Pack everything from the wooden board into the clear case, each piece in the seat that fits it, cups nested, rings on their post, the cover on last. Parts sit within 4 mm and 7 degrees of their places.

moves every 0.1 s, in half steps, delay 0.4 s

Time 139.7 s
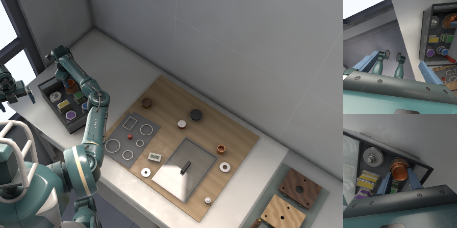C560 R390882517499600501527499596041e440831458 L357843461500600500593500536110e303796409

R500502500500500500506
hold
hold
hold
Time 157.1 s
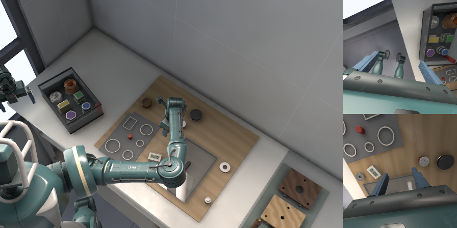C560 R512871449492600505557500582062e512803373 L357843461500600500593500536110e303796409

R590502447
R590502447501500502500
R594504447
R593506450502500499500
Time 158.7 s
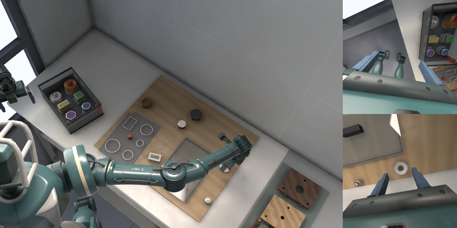C560 R571882417488599508557501582062e514816374 L357843461500600500593500536110e303796409

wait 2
R501510502
R503522501
R503536501
R501544502
R501540502
R500532500
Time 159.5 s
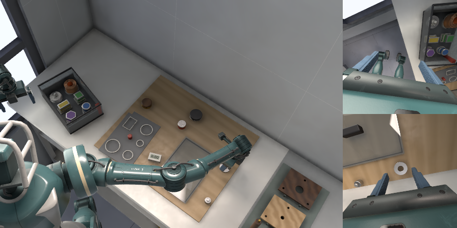C560 R571882418488599508557501582062e514816374 L357843461500600500593500536110e303796409

R500522500
R502516499
R500510500
hold
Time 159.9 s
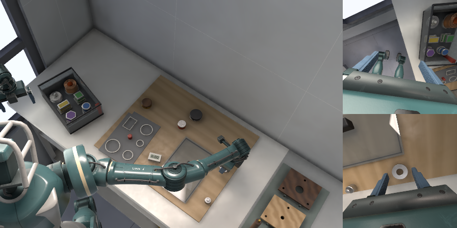C560 R572890418488599508557500582062e515821376 L357843461500600500593500536110e303796409

hold
R500500500500500500479
hold
hold
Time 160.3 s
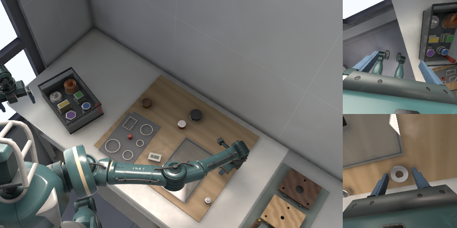C560 R572894418488599508557500582062e515823377 L357843461500600500593500536110e303796409

hold
hold
hold
hold
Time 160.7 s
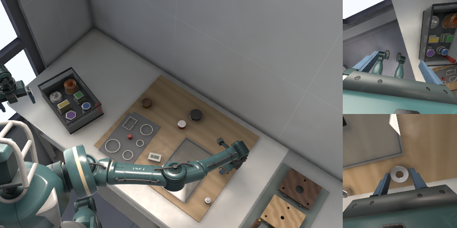C560 R572894418488599508557500582049e515823377 L357843461500600500593500536110e303796409

hold
R500482500
R493464504
R465454516500498500500
R434454529500496500500
R413464538500494500500
R401478546500494500500
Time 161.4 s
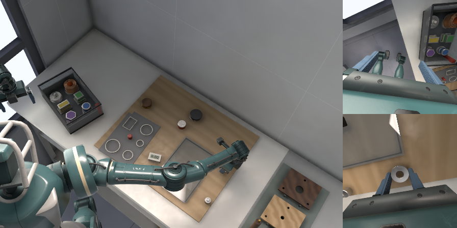C560 R572893418488599508557500582045e515822376 L357843461500600500593500536110e303796409

R398488547501494502500
R398490547501494502500e492472484
R399490545501494502500e496478493
R397490545501492502500
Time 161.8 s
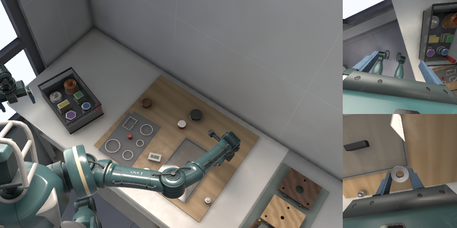C560 R559884423489599507555500583045e513814366 L357843461500600500593500536110e303796409

R400490547501492502500
R400490547500494500500
R400490547500494500500
R400490547501494502500
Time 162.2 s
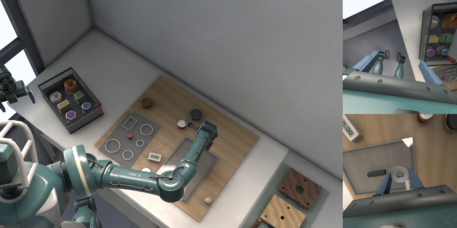C560 R536881433488599507551500586045e511808362 L357843461500600500593500536110e303796409

R400490547499494503500
R401490546501494502500
R400488547500492500500e508512550
R398488547500492500500e508520561
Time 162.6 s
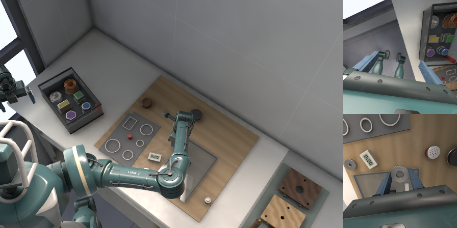C560 R514879442488599507547500588045e512806365 L357843461500600500593500536110e303796409

R400490547501494502500
R401490546501494502500
R399490545500494500500
R399490545500494500500
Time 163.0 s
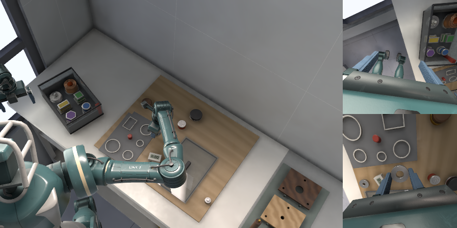C560 R492876452488599506542500591045e513806375 L357843461500600500593500536110e303796409

R398488547500494500500
R401488546501494502500
R401490546501494502500
R400490547500494500500
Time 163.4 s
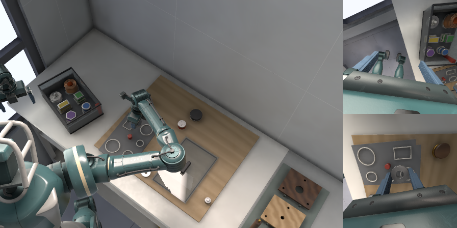C560 R470874461488599506538500592045e514811392 L357843461500600500593500536110e303796409

R400490547500494500500
R400490547500494500500e436524593
R400488547503494501500
R401488546503494501500
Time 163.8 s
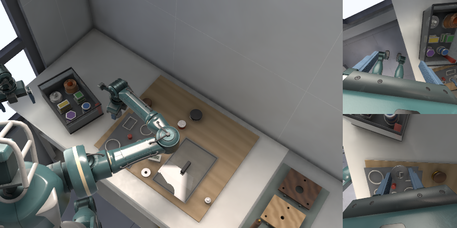C560 R448871471487599505534499594045e508819413 L357843461500600500593500536110e303796409

R401490544500494500500
R400490547500492500500
R399490545
R401488544503494501500
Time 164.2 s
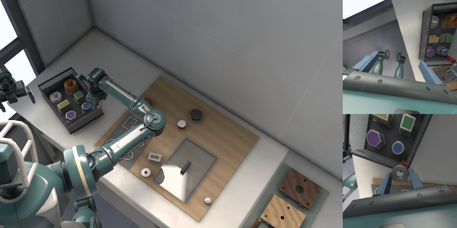C560 R429869480487599505530499595045e494825434 L357843461500600500593500536110e303796409

R400488547503492501500
R400492547500494500500e398488536
R401504546500494500500e396486529
R409518543503494501500
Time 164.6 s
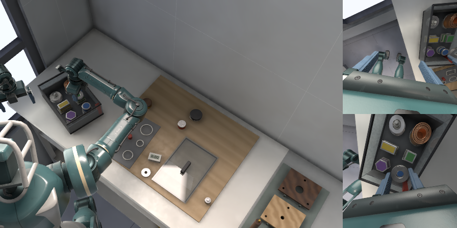C560 R404866491487599504525499597045e475828449 L357843461500600500593500536110e303796409

R442542528503496501500
R477560512
R499568504
R500564500
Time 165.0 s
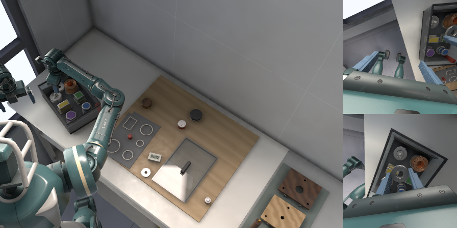C560 R382865500487599503520500598045e452826457 L357843461500600500593500536110e303796409

R500554500
R500542500
R502524499
hold
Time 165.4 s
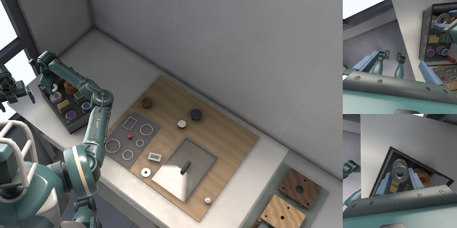C560 R374876504486599504518499598045e443830458 L357843461500600500593500536110e303796409

R500500500
hold
hold
hold
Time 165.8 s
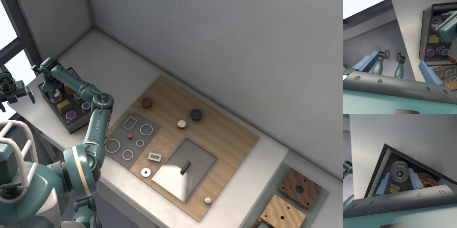C560 R374885504486599504518499598045e443835457 L357843461500600500593500536110e303796409

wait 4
R499500498
R499500496
R499502498
R500506500
R500508500
R500508500
R500510500
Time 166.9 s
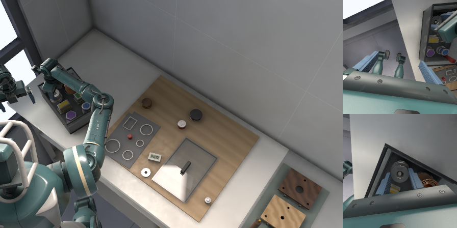C560 R373885503486599504518499598045e443835457 L357843461500600500593500536110e302796409

R500510500
R500510500
R500506500
hold
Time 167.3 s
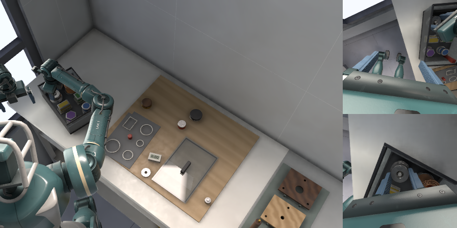C560 R373887504486599504518499598045e443835457 L357843461500600500593500536110e302796409

hold
R500502500500500500510
R500502500500500500506
hold
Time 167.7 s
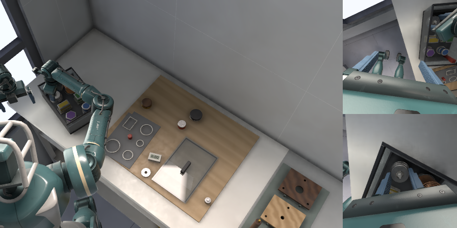C560 R373889504486599504518499598045e443836457 L357843461500600500593500536110e302796409

hold
hold
hold
R500486500
R500468500
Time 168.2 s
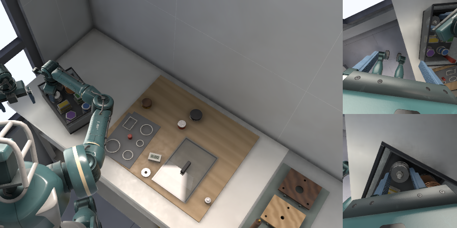C560 R373889504486599504518499598051e443836457 L357843461500600500593500536110e302796409

R500442500
R502424499e504460507
R514412491500498500500
R530418477500494500496
R555448456498488501500
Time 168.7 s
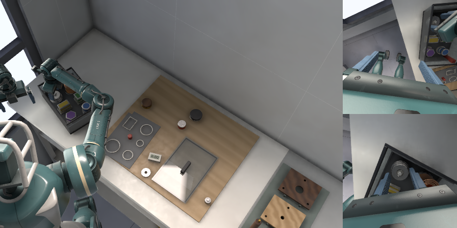C560 R373884503486599504518499598051e443835457 L357843461500600500593500536110e302796409

R575480441498482501500
R585498433498480501500
R585504431496482501500
R586508429496482501500
